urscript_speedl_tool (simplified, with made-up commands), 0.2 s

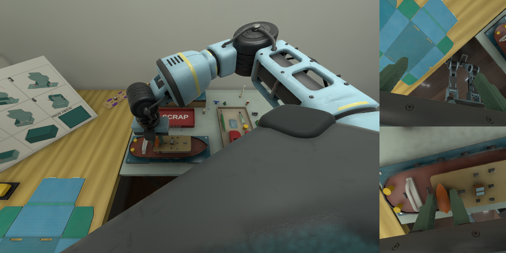R -128 435 243, -3 100 -1, 100 3 0, 24. L -407 115 15, 0 100 0, 84 0 54, 110. Base. Head -32 54. Camera 517, 0 81 58, 100 0 0

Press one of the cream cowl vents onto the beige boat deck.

right: speedl(in_tool([0.023, 0.032, -0.126, 0.00, 0.00, -0.04]), a=5)
right: rq_move(199)
left: speedl(in_tool([0.000, 0.000, 0.000, 0.00, 0.00, 0.00]), a=5)
left: rq_move(0)
set_base([0.000, 0.000, 0.00])
set_head([0.00, 0.00])
